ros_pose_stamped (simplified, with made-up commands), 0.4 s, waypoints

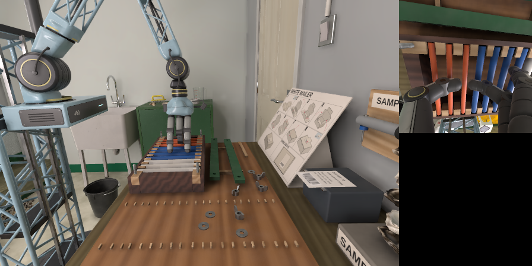R 548 -40 72, -1 -10 -99, -7 -99 11, 13, tips 0 -20 158, 30 101 173, 0 16 160, -30 101 173. Camera 595 -820 322, 3 96 -27, 100 -4 -5
pose: {position: {x: 0.5482, y: -0.0403, z: 0.0719}, orientation: {x: 0.998, y: -0.036, z: -0.005, w: 0.053}}
gripper: {position: 0.0126}
thumb: {thumb_x: 0.0000, thumb_y: -0.0202, thumb_z: 0.1578}
index: {index_x: 0.0303, index_y: 0.1011, index_z: 0.1732}
middle: {middle_x: 0.0000, middle_y: 0.0157, middle_z: 0.1602}
ring: {ring_x: -0.0303, ring_y: 0.1009, ring_z: 0.1729}

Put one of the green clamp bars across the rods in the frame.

pose: {position: {x: 0.5486, y: -0.0375, z: 0.1182}, orientation: {x: 0.999, y: -0.038, z: -0.001, w: 0.020}}
gripper: {position: 0.0131}
thumb: {thumb_x: 0.0000, thumb_y: -0.0198, thumb_z: 0.1579}
index: {index_x: 0.0303, index_y: 0.1201, index_z: 0.1604}
middle: {middle_x: 0.0000, middle_y: 0.0177, middle_z: 0.1602}
ring: {ring_x: -0.0303, ring_y: 0.1199, ring_z: 0.1609}
